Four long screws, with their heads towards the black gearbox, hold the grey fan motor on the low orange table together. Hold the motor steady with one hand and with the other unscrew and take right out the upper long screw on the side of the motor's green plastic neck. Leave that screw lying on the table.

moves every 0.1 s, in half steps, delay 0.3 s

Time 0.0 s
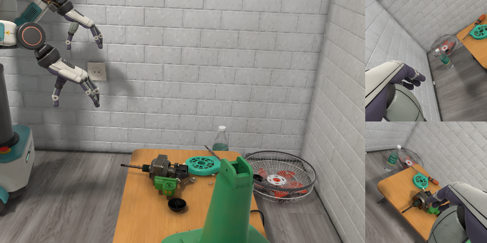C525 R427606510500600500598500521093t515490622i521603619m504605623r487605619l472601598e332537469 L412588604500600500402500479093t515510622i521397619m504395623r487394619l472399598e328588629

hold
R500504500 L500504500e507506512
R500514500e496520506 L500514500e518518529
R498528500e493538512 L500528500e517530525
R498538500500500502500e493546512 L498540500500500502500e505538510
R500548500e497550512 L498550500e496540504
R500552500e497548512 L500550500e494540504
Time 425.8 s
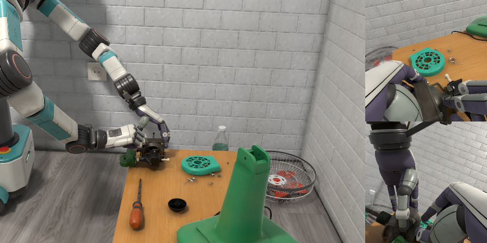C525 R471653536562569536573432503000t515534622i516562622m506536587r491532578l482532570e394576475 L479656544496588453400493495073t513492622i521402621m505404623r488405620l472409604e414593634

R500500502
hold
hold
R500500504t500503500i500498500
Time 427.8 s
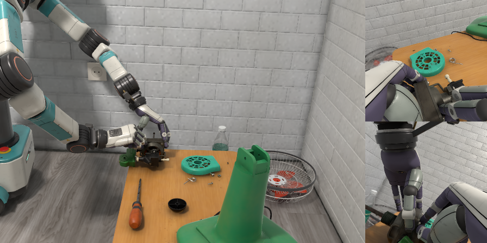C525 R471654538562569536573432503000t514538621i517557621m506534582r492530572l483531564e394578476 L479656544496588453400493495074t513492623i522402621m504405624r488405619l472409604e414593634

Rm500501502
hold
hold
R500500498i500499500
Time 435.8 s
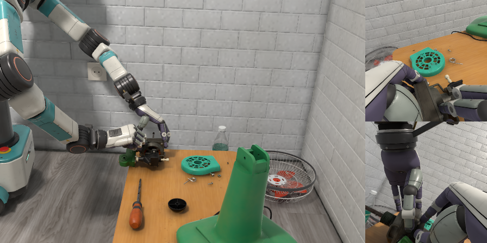C525 R471654538563569537573431503001t515531622i517558621m506536587r492531578l482532570e394578476 L479656544496588453400493495074t513493623i521403621m504406624r488406620l472409604e414593634

Ri501496499
Ri501496499
hold
Ri500499500
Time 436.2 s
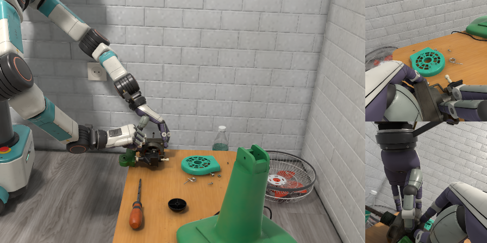C525 R471654538563569537573431503001t515531622i516558622m506536587r492531578l482532570e394578476 L479656544496588453400493495074t512493623i521403621m504406624r488406620l472409604e414593634

hold
Ri500499500
Rt501503499i499500500 Lt504453485r500505500
Rt501512497i501492498m500500499r500500499l501500499
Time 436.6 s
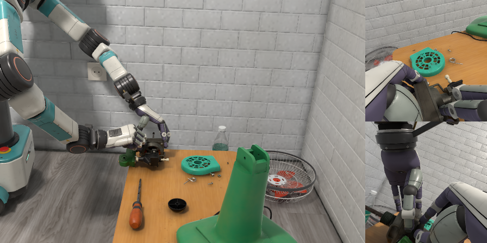C525 R471654538563569537573431503000t515531622i517555621m506536587r492531578l482532570e394578476 L479656544496588453400493495074t512493623i521403621m504406624r488406620l472409604e414593634

Rt502521492i503483493m500498496r500499496l501499497
Rt503526488i505476488l502499496
R500500502t503520491i504480490m500498496r500499496l502499496 Lt505453485r499506501
Rt503522490i504478489m500498496r500499496l502500496
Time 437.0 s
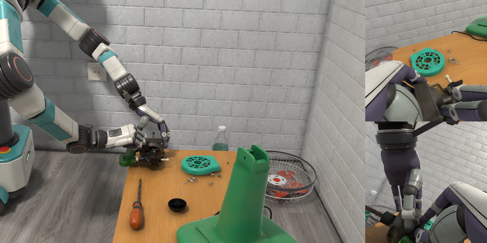C525 R471654538563568537573431503000t515538621i517552620m506536586r492531577l482532570e394578476 L479656544496588453400493495074t512493623i521403621m504406624r488406619l472409604e414593634

Ri504479489m500498496r500499496l501499496
Rt504524489i505478488m500498496r500499496l501499496
Rt504526488m501499496r500499496l501499496
Rm501499496r500499496
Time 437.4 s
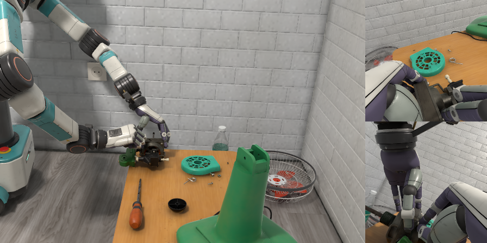C525 R471654538563569536573431503000t515540620i518549619m506535583r492530573l483531565e394578476 L479656544496588453400493495074t513493623i521403621m504406624r488406620l472409604e414593634

Rm501499496r500499496
Ri504479489m500499496r500499496l500501499
Rm500499496l500501499
Rt504523489i504480490m500499496r499500497l500501499
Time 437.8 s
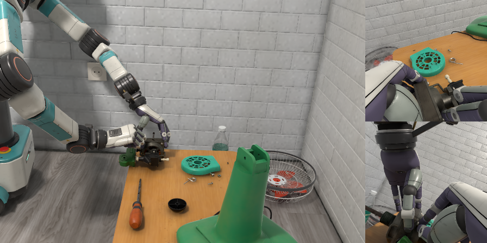C525 R471654538563569537573431503000t514541621i518549619m507535581r492529569l484530560e394578476 L479656544496588453400493496074t513493623i521403621m504406624r488406620l472409604e414593634

Rt503516494i503486494m500499496r500500496l500500498
Rt502507497i501494497m500499496r500500496l500500497
Rt501501500i500501500m500499496l500501499
Ri501501500m500499498r499502502l501501504
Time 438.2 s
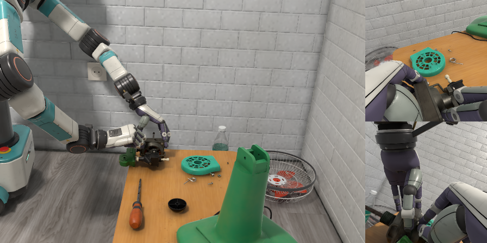C525 R471654538563569537573431503000t514542621i518549619m507534577r492528566l483531557e394578476 L479656544496588453400493495074t513493623i521403621m504406624r488406620l472409604e414593634

Rt501503499i501499499m500499502r499502505l501500507
R500498500500500502500t502505498i502494497m500500504r499501505l501500507
R500498498502500506500t502511495i502488494m500500502r500500501l501500503 L496502498
R502498498502500508500t501503499i501496498m500500498r500500496l501500499 L498504498
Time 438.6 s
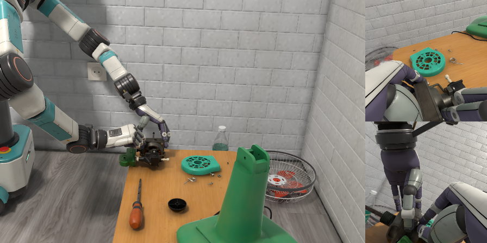C525 R471654538563569537573431503000t514540621i518552620m507533574r492528564l483531556e394578476 L479656544496588453400493495074t513493623i521403621m504406624r488406620l472409604e414593634

R500498498499498510500t500496501i498507502m500502508r500501505l500501507 L498506500
R500498498500498508500t500499501i495521504m500503512r499502510l499502510
R502498496500500506500t500502501r499502509
L498508500
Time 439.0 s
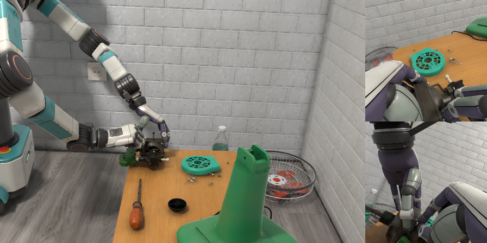C525 R472654538560571537575434503000t515542621i521551619m507533575r492529568l483531560e394576475 L479656544496588453400493496074t513493623i521403621m504406624r488406620l472409604e414593634

R500498498500500502500t500502499i499501500
Rt501512494i501487498m500499499r500499497l501500499
Rt503522489i503477495m500498496r500499496l501499496
Rt503523488i503476493m500498496r500499496l502499496
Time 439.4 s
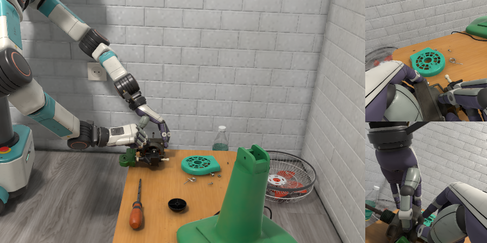C525 R471654537556574537578438504000t515539623i516571623m507536585r491532578l482532570e394574474 L479656544496588453400493496074t514493623i521403621m504406624r488407620l472409604e414593634

Rt500510496i500494498m500498496r500499496l502499496
Rt501487503i502499500m500498496r500499497
hold
Ri502498500
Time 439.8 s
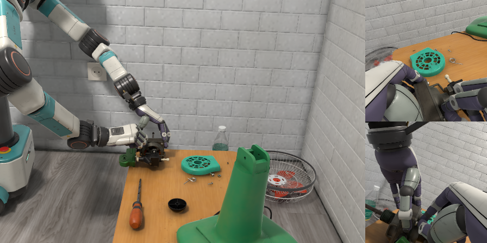C525 R471654537556574537579438504000t517547619i517557621m506536583r491531575l483532566e394574474 L479656544496588453400493496074t514493623i521403621m504406624r488407620l472409604e414593634

Ri502500500
hold
Ri502501501
Ri501499500
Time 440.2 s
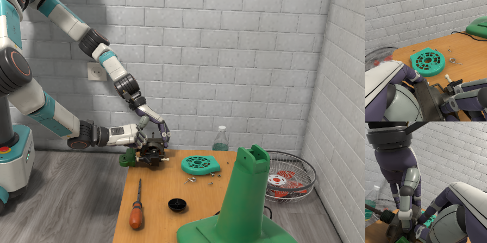C525 R471654537556574537579438504000t518535622i519556621m506534579r491530573l484531564e394574474 L479656544496588453400493496074t514493623i521403621m504406624r488407620l472409604e414593634

Ri501500500
Ri500503501
Ri500502501
hold
Ri500502500
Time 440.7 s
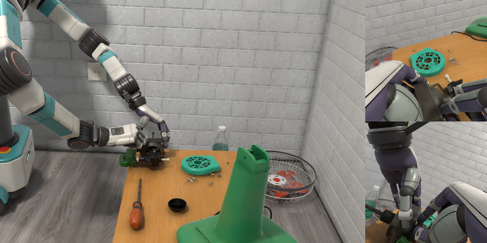C525 R471654537556574537579438504000t518534622i521556621m506534579r491530573l484531564e394574474 L479656544496588453400493496074t514493623i521403621m504406624r488407620l472409604e414593634

hold
R500498500502504502500
R498500500507514510500 Lt502453485i499523502
R496500500511518517500
R496500502509516515500
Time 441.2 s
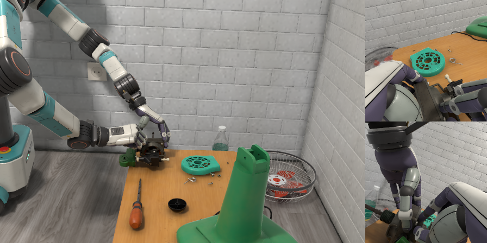C525 R471654537556574537579438504000t518534622i521559622m506534579r491530573l484531564e394574474 L479656544496588453400493496074t514493623i521403621m504406624r488407620l472409604e414593634

R496500504506510508500
hold
R500500500
hold
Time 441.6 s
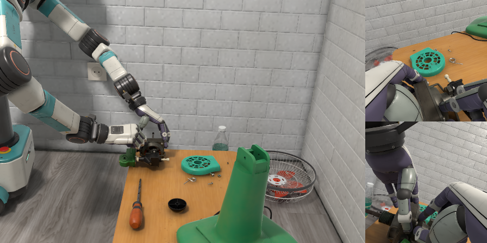C525 R471654537553577536584446491000t518534622i521560622m506534579r491530573l484531564e394574474 L479656544496588453400493496073t514493623i520403621m504405623r488406620l472409604e414593634

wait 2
Rt500504501i500494499
Ri500492498
Ri500492498
Rt500502500i500492498
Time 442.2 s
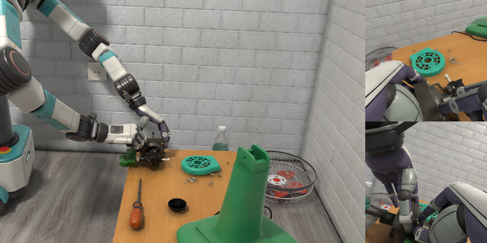C525 R471654537553577536584447489000t518534622i521560622m506534579r491530573l484531564e394574474 L479656544496588453400493496073t514492623i520403621m504405623r488406620l472409604e414593634

R498500500500500502500t500502499
Rt501503498i500496499
Rt501504498i499499500
Rt501504498i499502501 Lt501454485i500524502m501518499r500506501
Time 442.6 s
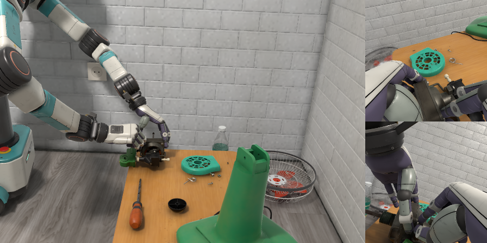C525 R471654537553577536584447489000t518537623i521554621m506534579r491530573l484531564e394574474 L479656544496588453400493496073t514492623i520403621m504405623r488406620l472409604e414593634

Ri499504501
R500500502t501502499i499505501 L498506502
hold
Rt500497502i501498500
